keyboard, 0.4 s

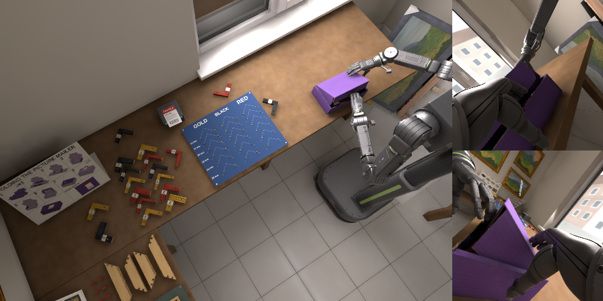R 731 1595 989, -40 89 -22, -89 -43 -11, 81, tips 12 -10 103, 17 91 103, 4 90 105, -10 90 102, -24 88 86. L 710 1606 818, 6 88 47, -12 47 -87, 81, tips 13 11 103, 18 -87 105, 3 -90 105, -11 -88 103, -23 -88 85. Base. Camera 2444, -1 95 32, 100 1 0

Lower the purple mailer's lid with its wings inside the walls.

R> d2 f7 s4 i3 e2 x7 index 1 -1 0 L> d1 f11 s3 ring 0 -1 0 little 0 2 1
